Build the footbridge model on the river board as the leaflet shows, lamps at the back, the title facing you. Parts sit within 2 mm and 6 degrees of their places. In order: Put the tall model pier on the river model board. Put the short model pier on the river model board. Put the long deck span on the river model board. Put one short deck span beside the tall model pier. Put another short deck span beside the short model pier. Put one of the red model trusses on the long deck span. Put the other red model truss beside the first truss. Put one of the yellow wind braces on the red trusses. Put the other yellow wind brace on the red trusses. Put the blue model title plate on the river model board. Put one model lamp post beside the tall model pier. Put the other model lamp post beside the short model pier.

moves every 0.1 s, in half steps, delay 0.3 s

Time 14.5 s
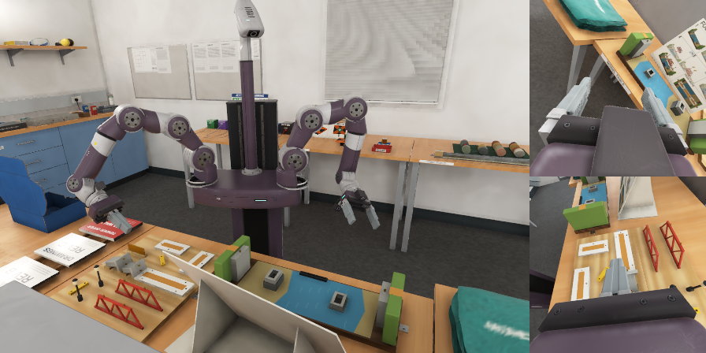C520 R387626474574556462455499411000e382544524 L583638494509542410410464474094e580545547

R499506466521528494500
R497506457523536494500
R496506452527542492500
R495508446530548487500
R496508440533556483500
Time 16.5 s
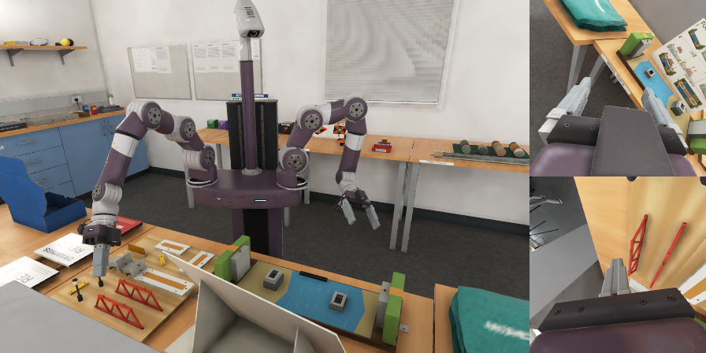C520 R383634427502576435533561572000e404539506 L583638494510542410410464474094e580545547

R441490567497634455500
R458492575494632458500e509482511
R474494579493628464500
R487494578494620470500
R499496578494612472500
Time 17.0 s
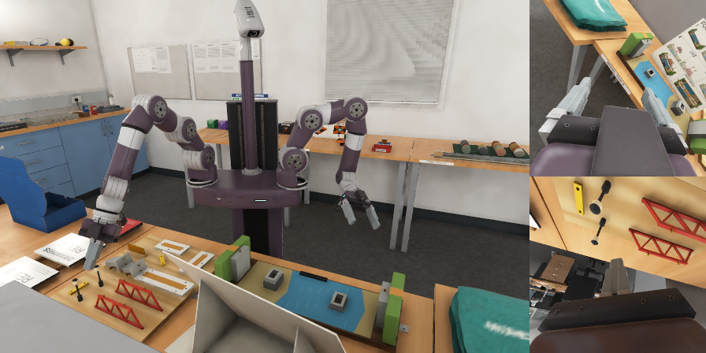C520 R371633438471584454595524482000e408534507 L583638494509542410410464474094e580545547

R508496575497604476500
R516496570499596480500
R521494562498586484500
R525494553499574487500
R525496545502564489500
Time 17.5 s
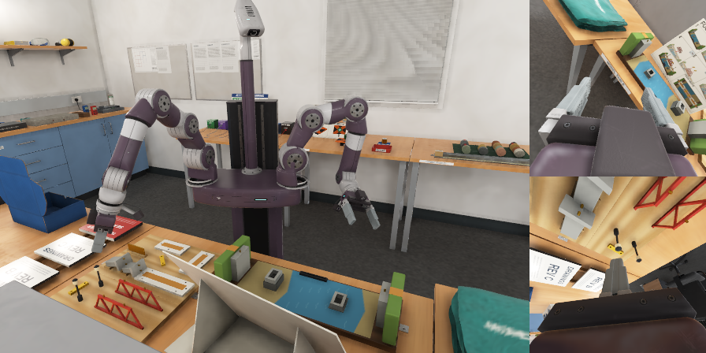C520 R369632458464592487530498405000e410530511 L583638494509542410410464474094e580545547

R522496536504552491500
R517496528503540492500
R513496520501528496500
R507498514501518498500
R503498507
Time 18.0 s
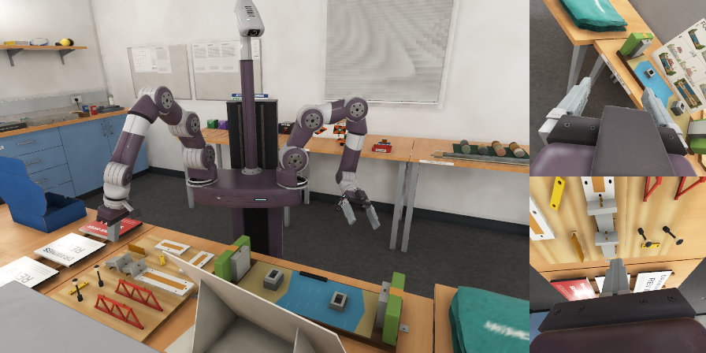C520 R375631471473596508464497407000e411528513 L583638494509542410410464474094e580545547

hold
hold
hold
hold
hold
R496500502
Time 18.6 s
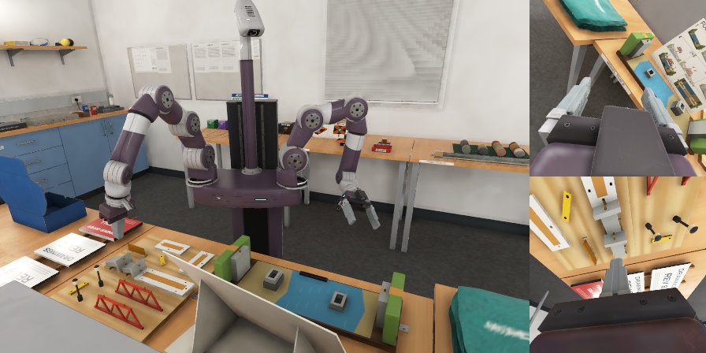C520 R377631474476596512451499413000e412528513 L583638494509542410410464474094e580545547

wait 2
R500498500
R500500500500500500522
R500512500
R499528502501500498540
R501542503501500498530
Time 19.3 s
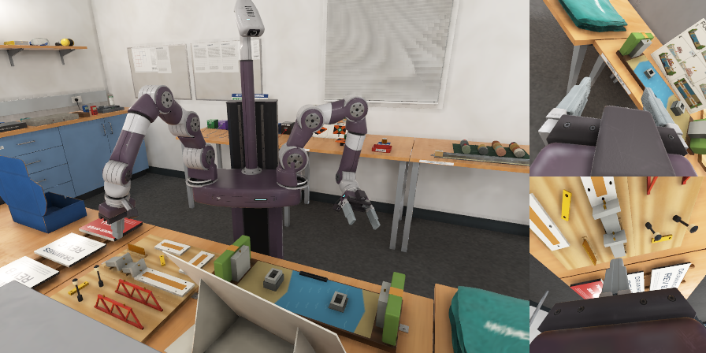C520 R377631474476596512451499413000e411528513 L583638494509542410410464474094e580545547

R500550500498500499524
R500546500
R499536502
R502520501
hold
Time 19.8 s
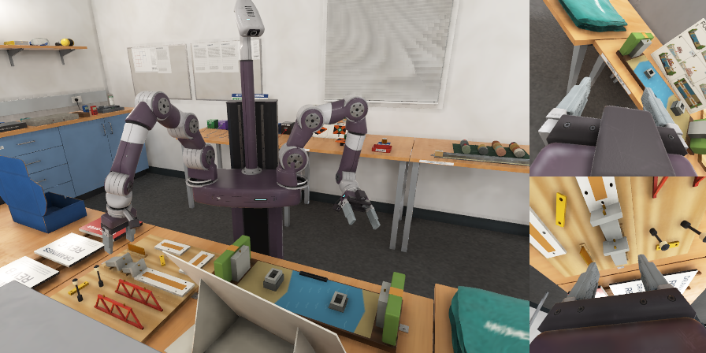C520 R377640474477596513451500413070e409532509 L583638494509542410410464474094e580545547

R499498502
hold
hold
hold
R498516503501496498500
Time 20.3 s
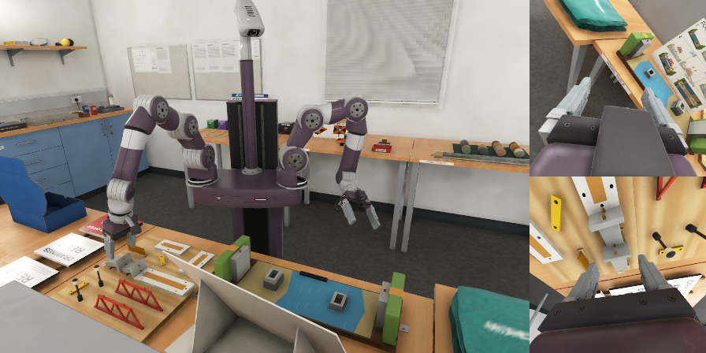C520 R377644474477597512451499413070e408535507 L583638494509542410410464474094e580545547

R497532505503492499500
R497540505502492501500
R498540503500496500500
R499534504
R499526502
R500514500
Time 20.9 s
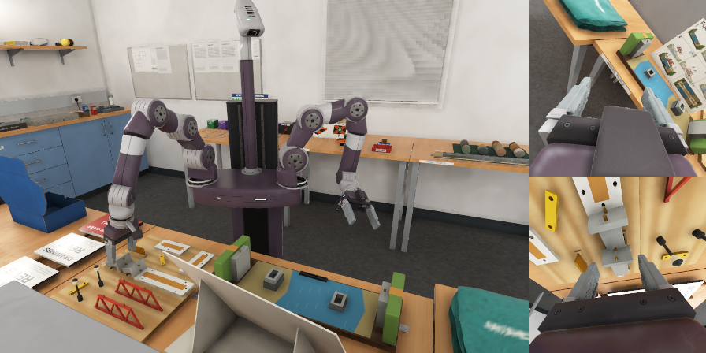C520 R376650475476596512455500411070e407538505 L583638494509542410410464474094e580545547

hold
hold
R499498502500498500493
hold
hold
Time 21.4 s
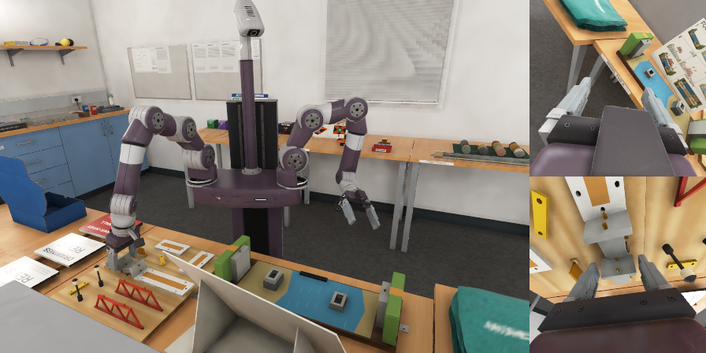C520 R376656475477596512455501411070e406542502 L583638494509542410410464474094e580545547

hold
R499500502498500499481
hold
hold
hold
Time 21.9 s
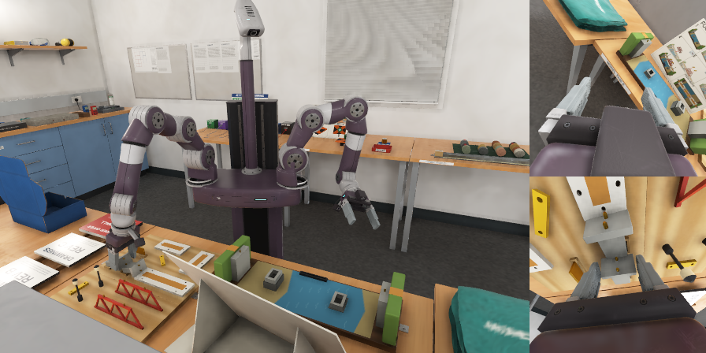C520 R376656475476596512456500410055e406542502 L583638494509542410410464474094e580545547

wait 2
R495482504
R495464504
R504448501499502497500
R523442494498502496500
R559448484495500489500
R590460476492500483500
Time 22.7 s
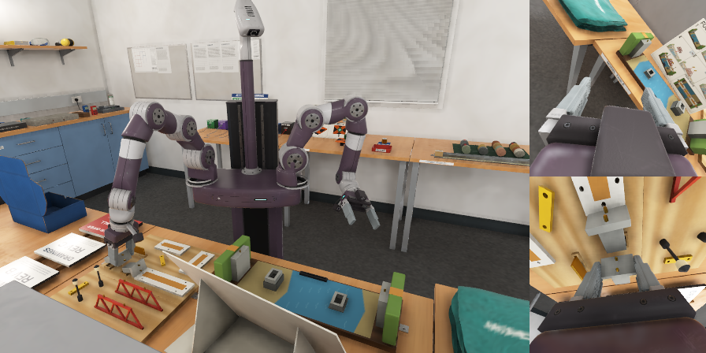C520 R376651475477597511456500410055e406539504 L583638494509542410410464474094e580545547

R604466470490500479500
R606470470491500477500
R606470470489500476500
R608468471489500476500
R608468471489500476500
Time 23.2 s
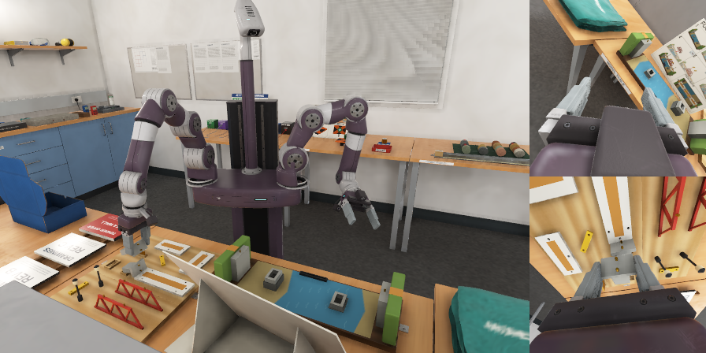C520 R396639469489599505456500410055e415530510 L583638494510542410410464474094e580545547

R609468469489500476500
R606468470489500476500
R608466468488500478500
R609466469488500478500
R608468471489500476500
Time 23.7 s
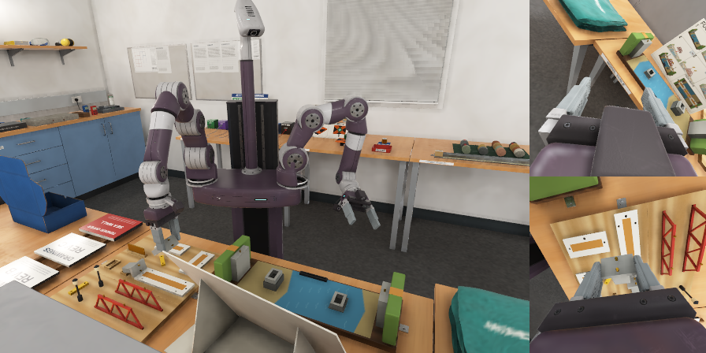C520 R425631461509600496455500410055e425526513 L583638494510542410410464474094e580545547

R606468470489500476500
R606466470489500476500
R608468468489500476500
R608474468488500478500
R609490469487500477500
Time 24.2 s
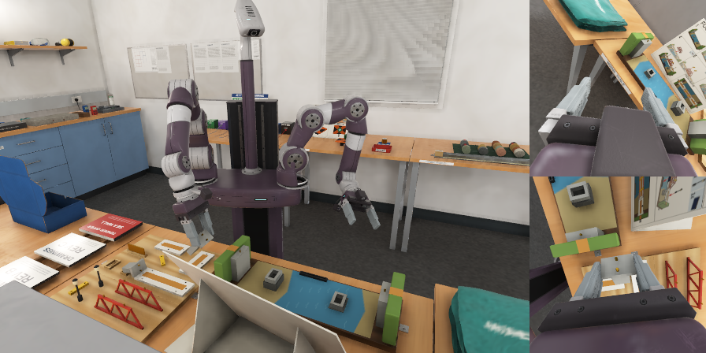C520 R454623453528595486455500411055e433524515 L583638494509542410410464474094e580545547

R608506471488502475500
R606516470489502476500
R606520470488500478500
R606520470487500477500
R608520471487500477500
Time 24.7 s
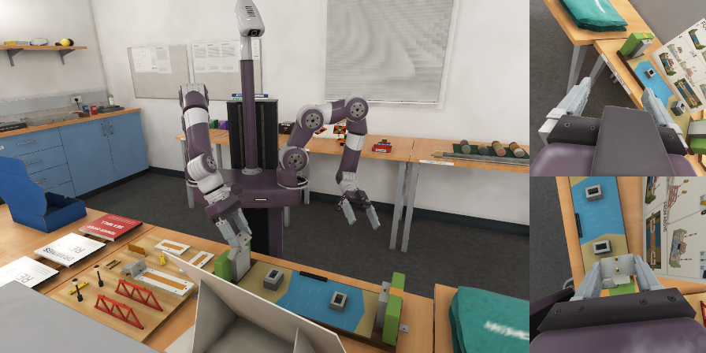C520 R481620445544587478455500411055e442527512 L583638494509542410410464474094e580545547

R605520471488500478500
R605520471488502478500
R605520471488502478500
R605520471488500478500
R605520471487500477500
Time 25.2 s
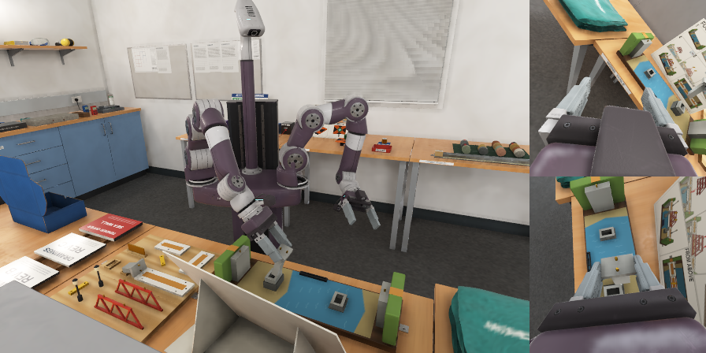C520 R513627436561573470455500411055e454539504 L583638494510542410410464474094e580545547

R601518474487502477500
R581520479491502482500
R558520485493500486500
R530516494
R508512498
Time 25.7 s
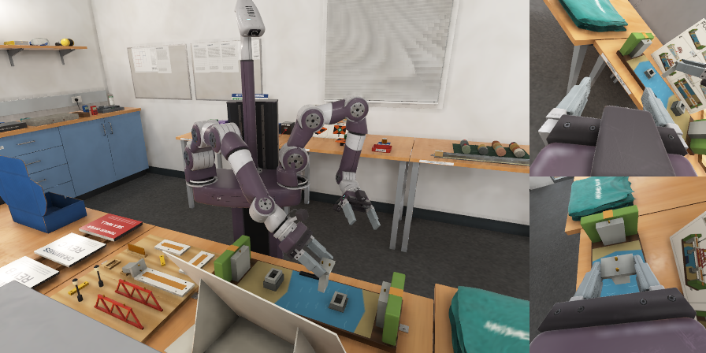C520 R541633429573557463455500411055e467558499 L583638494510542410410464474094e580545547

R499508502e506506494 Le498502499
R499506502
hold
hold
hold
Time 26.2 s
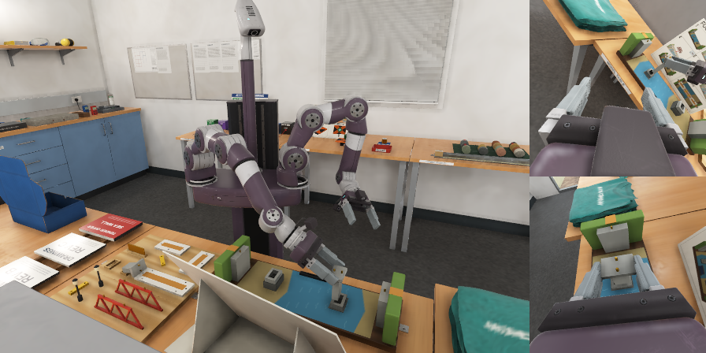C520 R546637427576552462455500411055e470567497 L583638494509542410410465474094e580545547

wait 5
R504498505498500499500
R507502507498498496500
R506502506
R502502504
hold
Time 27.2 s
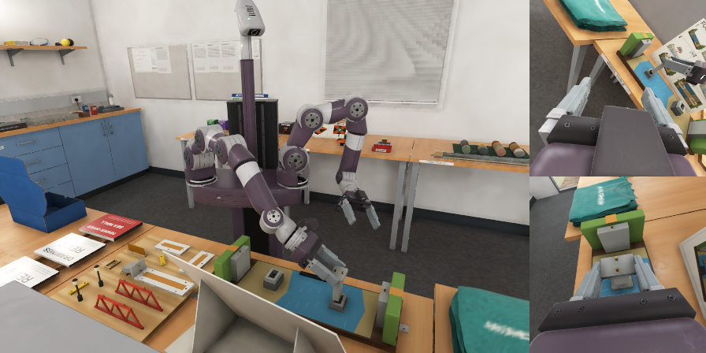C520 R547637427576552461455500411055e471567497 L583638494509542410410464474094e580545547

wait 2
R497498501
R497500501
R499504502
R499506502
R499508502
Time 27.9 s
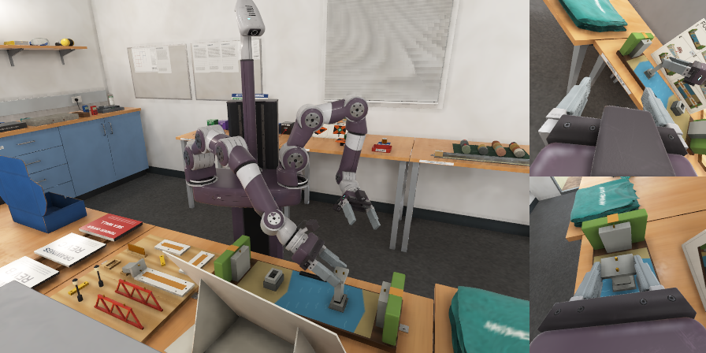C520 R548638428577551462456500410055e471569497 L583638494509542410410464474094e580545547

R499508502
R499508502
R499508502
R499508502
R499508502
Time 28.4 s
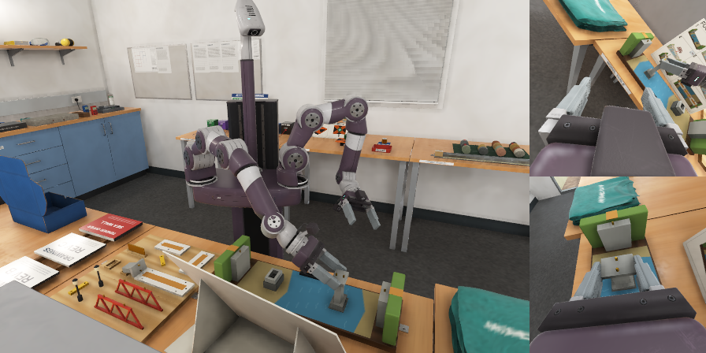C520 R548641428577551462456500410055e472571497 L583638494509542410410464474094e580545547

R499504502
R499502502
hold
hold
R499500502500500500514
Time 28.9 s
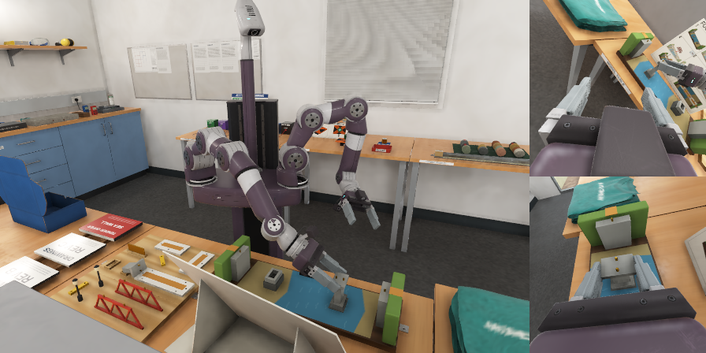C520 R548643428577551462456500410055e472573496 L583638494509542410410464474094e580545547

hold
hold
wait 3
R497482501
R496466502
R493452503499500502500
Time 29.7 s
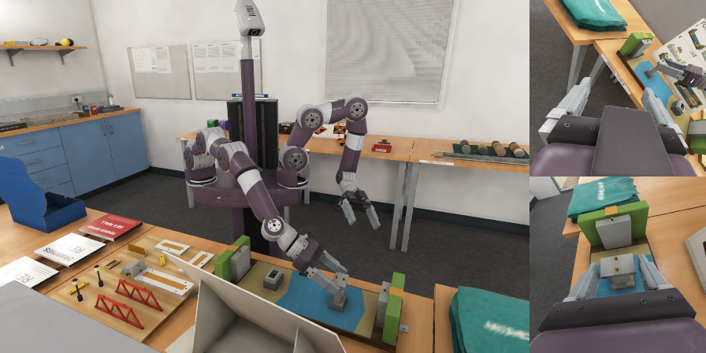C520 R548643428577551462456500410069e472573496 L583638494509542410410464474094e580545547

R486446507501500503500
R451462516507500512500
R414486522510500521500
R394498526511500527500
R389500530513498528500
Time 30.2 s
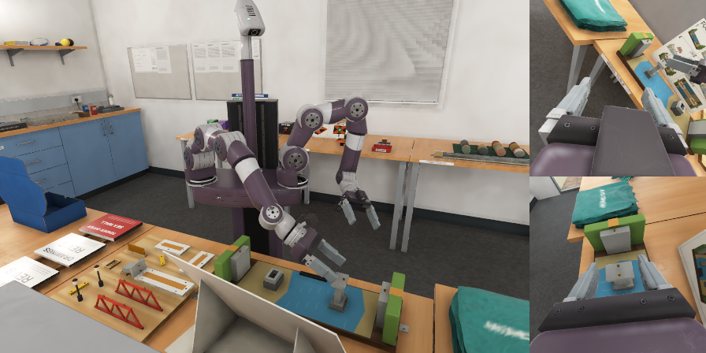C520 R546633428576552462456499410069e470565498 L583638494509542410410464474094e580545547

R386500530515498529500
R387502529515498529500
R387502529515500529500
R386502530515500529500
R386502530515498529500
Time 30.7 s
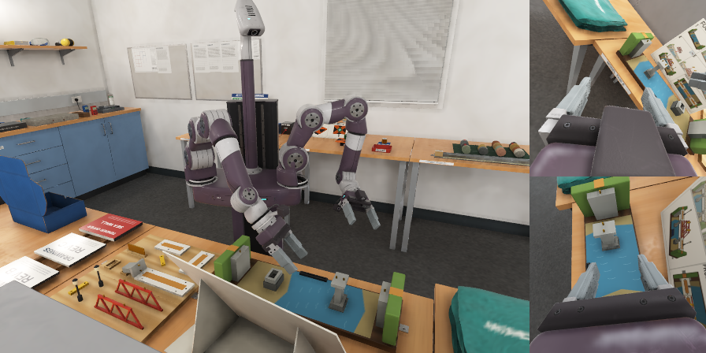C520 R518633435561573469456499410069e460547500 L583638494509542410410464474094e580545547

R386500530513498530500
R386500530515500532500
R386498530516500530500
R384500531515500529500
R385502529513498530500
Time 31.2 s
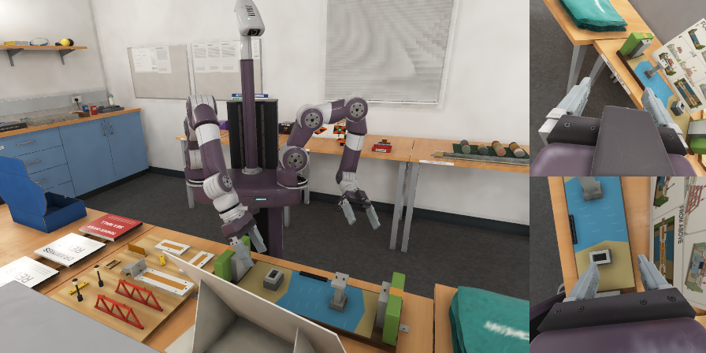C520 R488633443541589479457498410069e449536503 L583638494509542410410464474094e580545547

R386508530513498530500
R385514529515500529500
R385518529515500529500
R385520529513500530500
R386520530513500530500
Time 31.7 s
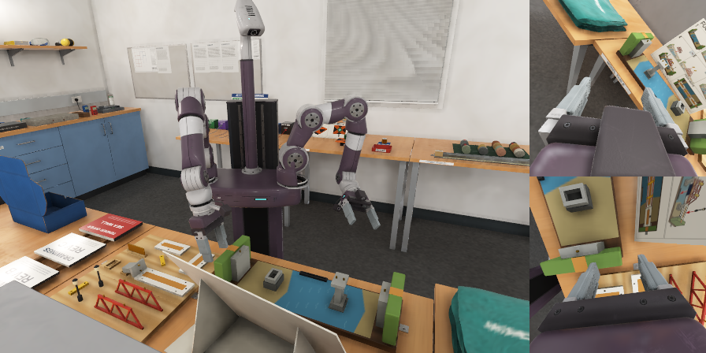C520 R458634450517598491458498409069e440530506 L583638494509542410410464474094e580545547

R388518531513500530500
R386518530513500530500
R387518529515498529500
R387518529515498529500
R386518530513500530500
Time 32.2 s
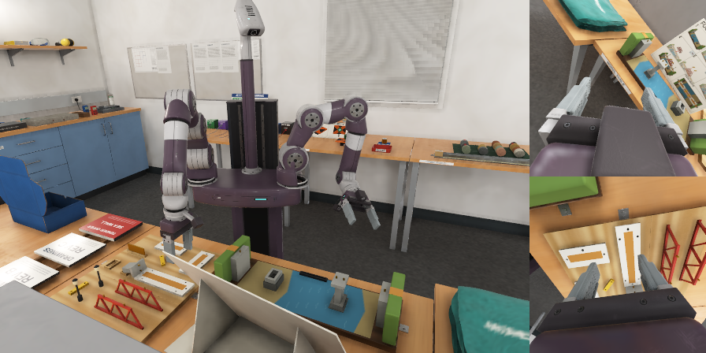C520 R428639458491600503459499409069e433531505 L583638494509542410410464474094e580545547

R390516528512500529500
R401516526511498527500
R433520518507498519500
R463522509503500509500
R485514504501500506500
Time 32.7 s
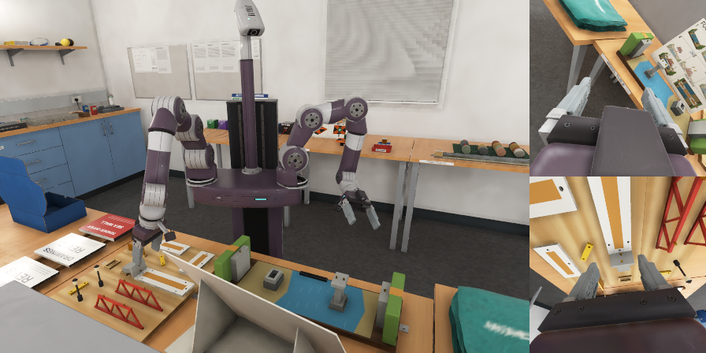C520 R399644465468593514459500409069e424536501 L583638494509542410410464474094e580545547

R494504501
hold
hold
R499500502
hold
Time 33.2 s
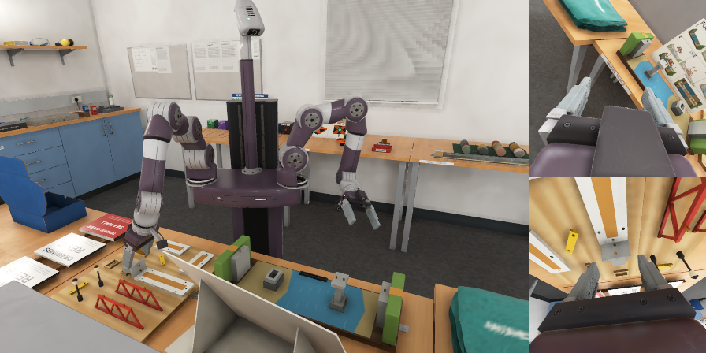C520 R392647467461591517460499408069e421540498 L583638494509542410410464474094e580545547

R499500502
R499500502
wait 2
R496514502
R494526506
R494534506
R498534503500500500500
R498530503
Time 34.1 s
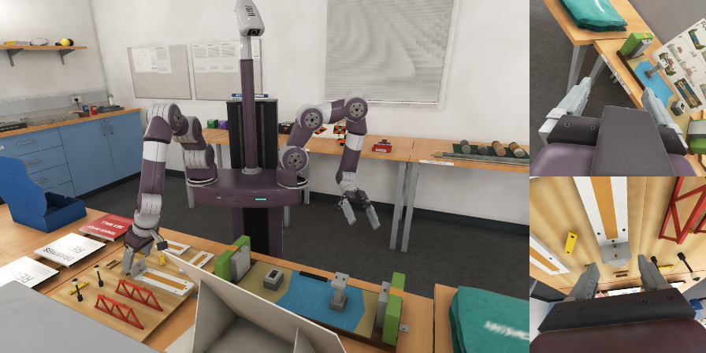C520 R391650467461591517460499408069e421540498 L583638494509542410410464474094e580545547

R499522502
hold
hold
R499500502
R499500502500500500494
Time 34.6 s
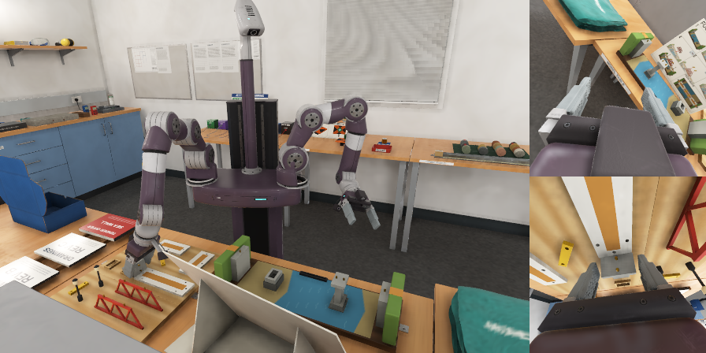C520 R391658468461590517460500409069e420546494 L583638494509542410410464474094e580545547

hold
hold
hold
R499498502500500500480
hold
hold
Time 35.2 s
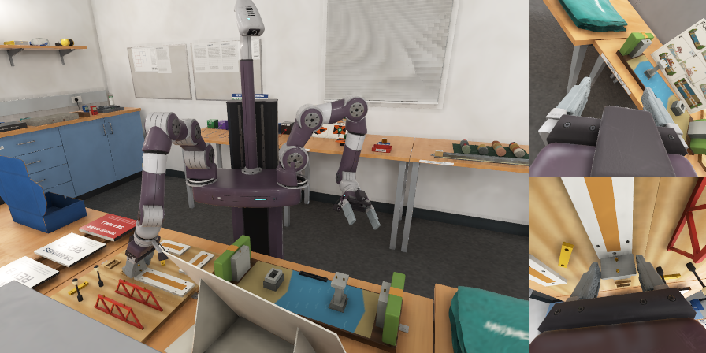C520 R391658468461590517460500409063e420547494 L583638494509542410410464474094e580545547

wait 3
R496484502
R498468503
R519456501496500492500
R545454494494500484500
R574456489489502476500
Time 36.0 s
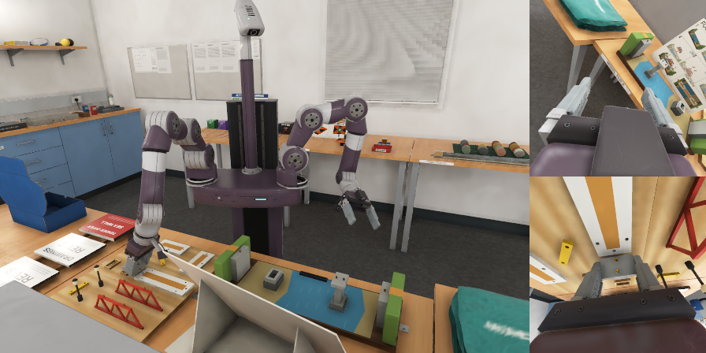C520 R391657468461590517460500408055e420546495 L583638494509542410410464474094e580545547

R595460486487502470500
R604460485486502467500
R605458483485502464500
R605458483485502464500
R605458483484500466500
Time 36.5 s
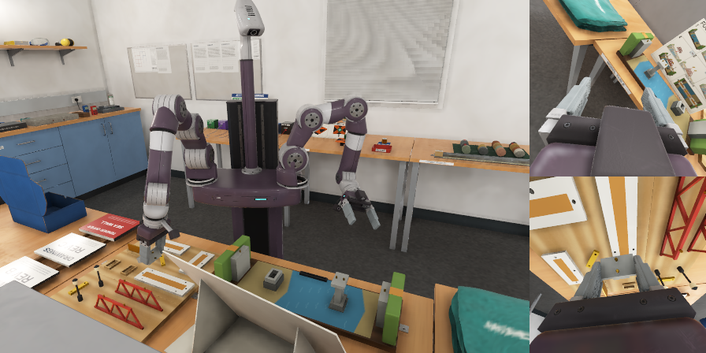C520 R405645466475596510459499409055e425535502 L583638494509542410410464474094e580545547

R605458483483500465500
R605458483484502463500
R605456483485502464500
R605456483485500464500
R605456483485500464500
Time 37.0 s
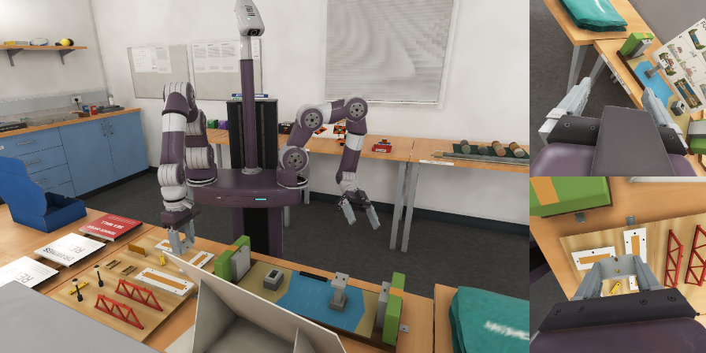C520 R437633461508599494458498409055e431526511 L583638494509542410410464474094e580545547

R605458483484502463500
R605472483483502465500
R605490483483500465500
R604514485485500464500
R599532484484500466500e530542469
